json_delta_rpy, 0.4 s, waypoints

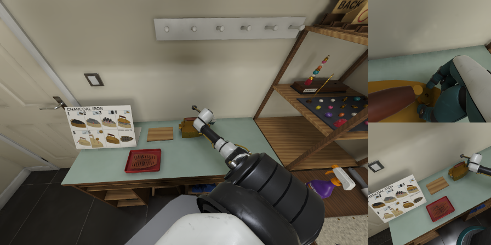R 428 -596 89, 19 3 -98, 12 -99 0, 18, tips 15 24 124, 15 70 126, 6 45 62, -10 43 56, -22 42 51. Base. Camera 52 -58 761, 53 -46 -72, -66 -75 0

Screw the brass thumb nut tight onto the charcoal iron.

{"arm": {"rotation": {"roll": -0.1, "pitch": 1.3, "yaw": 26.8}, "grip": 0.20, "thumb": {"thumb_x": 0.1, "thumb_y": -1.0, "thumb_z": 0.1}, "index": {"index_x": 0.0, "index_y": 0.0, "index_z": -1.0}, "middle": {"middle_x": 0.0, "middle_y": -2.1, "middle_z": 9.7}, "ring": {"ring_x": 0.1, "ring_y": -2.2, "ring_z": 8.0}, "little": {"little_x": 0.8, "little_y": -2.2, "little_z": 6.4}}, "base": {"forward": 0.2, "left": 0.3, "turn_left": 0.0}}
